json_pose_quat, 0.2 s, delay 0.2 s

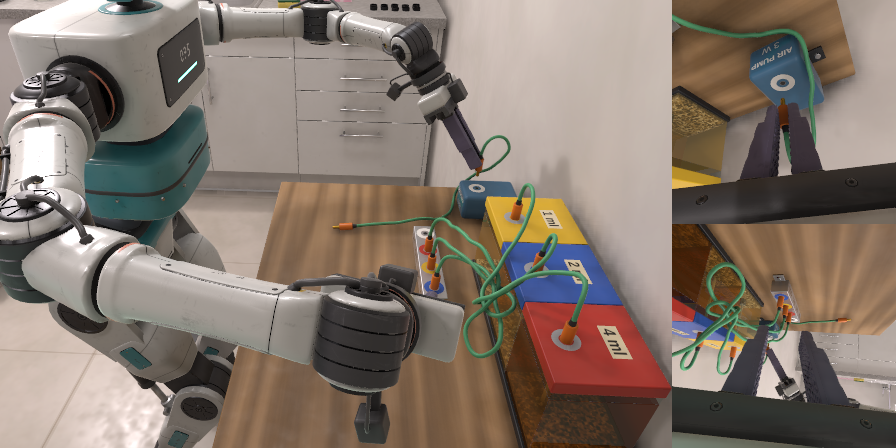R 535 -401 177, 21 79 -57, -97 26 0, 36. L 682 72 118, 56 -20 -81, 31 95 -2, 11. Base. Camera 482 -857 603, -7 81 -58, 100 9 1
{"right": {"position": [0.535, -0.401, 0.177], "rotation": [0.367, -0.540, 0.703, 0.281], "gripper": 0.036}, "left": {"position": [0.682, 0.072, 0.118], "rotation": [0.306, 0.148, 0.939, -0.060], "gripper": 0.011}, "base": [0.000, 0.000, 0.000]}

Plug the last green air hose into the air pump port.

{"left": {"position": [0.686, 0.074, 0.098], "rotation": [0.318, 0.153, 0.934, -0.054], "gripper": 0.000}}
